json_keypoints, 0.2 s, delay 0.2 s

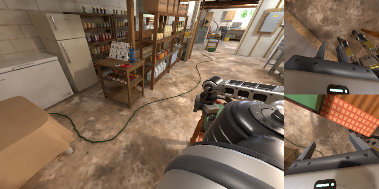R 140 -559 217, -6 -7 -100, -75 66 0, 110. L 410 190 329, 0 0 -100, -63 -77 0, 34. Base. Head -46 36. Camera 101 -63 646, 57 -58 -58, -72 -70 0
{"right": {"points": [147.1, -550.6, 336.4, 188.7, -602.0, 217.1, 91.1, -516.1, 216.8]}, "left": {"points": [410.3, 189.9, 448.8, 393.3, 168.8, 328.9, 427.4, 210.4, 328.8]}, "base": [0.0, 0.0, 0.000], "head": [-0.800, 0.620]}

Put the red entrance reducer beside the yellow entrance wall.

{"right": {"points": [147.3, -550.7, 336.3, 188.6, -602.0, 216.8, 91.2, -516.3, 216.8]}, "left": {"points": [410.3, 189.8, 448.6, 393.4, 168.8, 328.6, 427.4, 210.3, 328.6]}, "base": [117.9, -10.8, -0.180]}
